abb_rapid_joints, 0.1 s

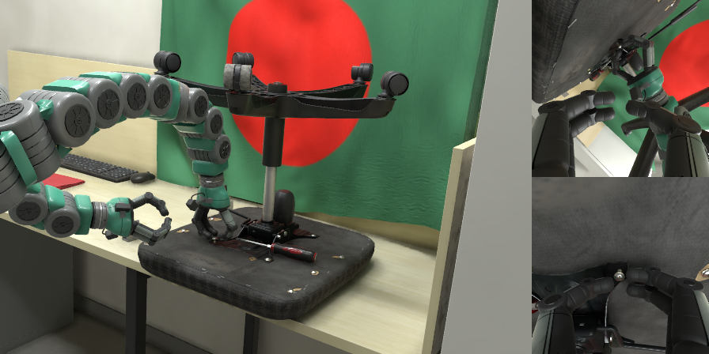R joints 11 21 -3 10 -1 23 -81, 819 -323 75, 12 -8 -99, 25 97 -4, 14, tips 0 -17 129, 12 15 131, -12 15 131. L joints -30 16 -12 30 5 -24 -114, 682 -267 157, 75 -65 -13, 57 53 63, 12, tips 0 15 129, 12 -14 130, -12 -14 130. Camera -406 -931 591, 90 36 -25, 39 -92 7
T_ROB_R: MoveAbsJ [11.3,21.5,-3.4,9.6,-0.8,23.2,-80.6], vmax, fine, tool0;
T_ROB_R: g_MoveTo 14.4;
T_ROB_R: Set_thumb [0.0,-16.6,129.2];
T_ROB_R: Set_index [11.5,15.2,130.7];
T_ROB_R: Set_middle [-11.5,14.7,130.7];
T_ROB_L: MoveAbsJ [-30.1,15.8,-11.6,30.3,4.6,-24.1,-114.3], vmax, fine, tool0;
T_ROB_L: g_MoveTo 12.3;
T_ROB_L: Set_thumb [0.0,15.3,129.2];
T_ROB_L: Set_index [11.5,-14.3,130.2];
T_ROB_L: Set_middle [-11.5,-13.9,130.3];

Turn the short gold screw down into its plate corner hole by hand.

T_ROB_R: MoveAbsJ [14.1,21.4,-5.4,9.5,1.2,23.3,-111.4], vmax, fine, tool0;
T_ROB_R: Set_thumb [0.0,-16.0,129.5];
T_ROB_R: Set_index [11.5,15.5,130.9];
T_ROB_R: Set_middle [-11.5,14.8,130.6];
T_ROB_L: g_MoveTo 12.4;
T_ROB_L: Set_thumb [0.0,15.4,129.2];
T_ROB_L: Set_index [11.5,-14.4,130.2];
T_ROB_L: Set_middle [-11.5,-13.9,130.2];
